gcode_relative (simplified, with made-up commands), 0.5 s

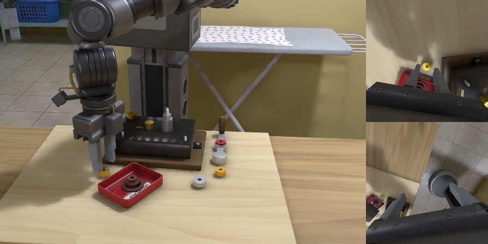R 457 -192 1138, 1 1 -100, -73 -68 -1, 110. L 648 118 926, 0 0 -100, -97 23 0, 33. Base. Camera 1326 458 1390, -87 -22 -45, -25 97 1

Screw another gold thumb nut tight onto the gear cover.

T2 G91 G1 X-0.3 Y-1.7 Z-19.4
